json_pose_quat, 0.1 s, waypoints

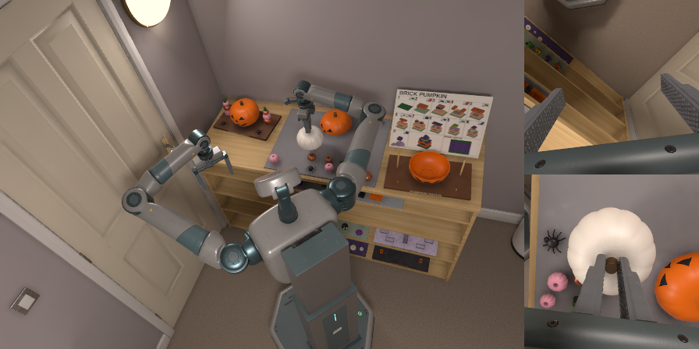R 606 -415 180, 0 0 -100, 68 -73 1, 17. L 507 127 293, 0 0 -100, 0 100 0, 128. Base. Camera -650 233 1581, 62 -17 -76, -47 -86 -20
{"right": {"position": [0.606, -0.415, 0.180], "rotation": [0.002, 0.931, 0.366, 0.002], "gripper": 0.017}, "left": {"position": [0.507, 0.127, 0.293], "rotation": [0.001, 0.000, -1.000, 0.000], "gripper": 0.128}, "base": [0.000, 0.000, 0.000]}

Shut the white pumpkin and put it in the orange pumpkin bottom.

{"right": {"position": [0.508, -0.482, 0.206], "rotation": [0.004, 0.932, 0.362, 0.000], "gripper": 0.000}, "left": {"position": [0.507, 0.128, 0.293]}}
